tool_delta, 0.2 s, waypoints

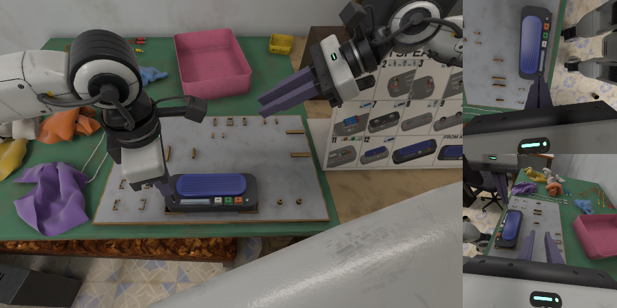R 72 326 365, -78 63 4, 3 -3 100, 26. L -127 395 205, 0 100 0, 28 0 -96, 2. Base. Head -21 54. Camera 512, 0 81 59, 100 0 0

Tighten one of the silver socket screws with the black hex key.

R500500500501499500500 L500500500500499554498 B500500499 E496498
